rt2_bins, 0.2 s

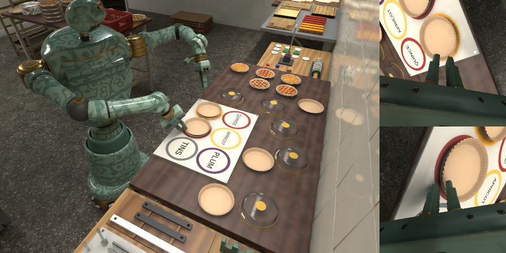R 537 207 32, 18 51 -84, 29 79 54, 14. L 424 436 123, 47 -17 -87, -82 30 -50, 13. Base. Camera 1218 -305 790, -58 47 -66, 63 78 0

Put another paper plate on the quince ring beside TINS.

0 130 118 139 128 128 125 223 128 128 128 128 128 128 224 128 128 128
